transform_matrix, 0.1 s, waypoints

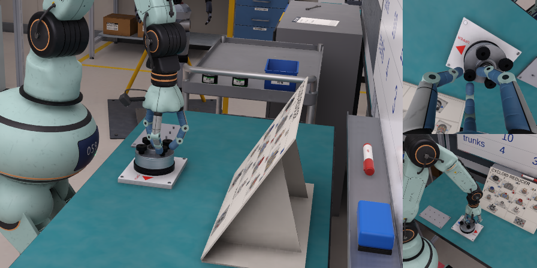R 300 -177 85, 0 1 -100, 5 100 1, 30, tips 0 -23 147, 20 11 147, -20 12 147. Base. Camera 662 -1606 656, -17 92 -34, 98 20 5
matrix: -0.998 0.055 0.003 0.300 0.055 0.998 0.006 -0.177 -0.003 0.006 -1.000 0.085; gripper: 0.030; thumb: 0.000 -0.023 0.147; index: 0.020 0.011 0.147; middle: -0.020 0.012 0.147
base: 0.000 0.000 0.000

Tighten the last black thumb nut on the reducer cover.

matrix: -0.795 -0.606 -0.002 0.300 -0.606 0.795 0.007 -0.177 -0.003 0.007 -1.000 0.082; gripper: 0.022; thumb: 0.000 -0.017 0.147; index: 0.015 0.008 0.147; middle: -0.016 0.009 0.147
